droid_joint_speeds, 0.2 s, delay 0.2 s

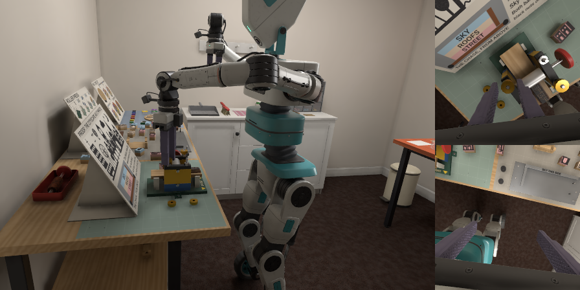R joints 138 56 -90 125 -44 106 -105, 262 -216 1196, 0 0 -100, 0 -100 0, 128. L joints 104 34 -110 84 103 -80 14, 529 200 971, 0 0 -100, -53 -85 0, 40. Torso joints 396. Base. Camera 655 1122 1327, -29 -91 -31, -96 29 5

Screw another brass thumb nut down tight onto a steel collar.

[0.00, 0.00, 0.00, 0.00, 0.00, 0.00, 0.00, 0.00, 0.08, -0.03, -0.13, 0.00, 0.09, 0.07, 2.22, 0.69, 0.001, 0.000, 0.000, 0.00]
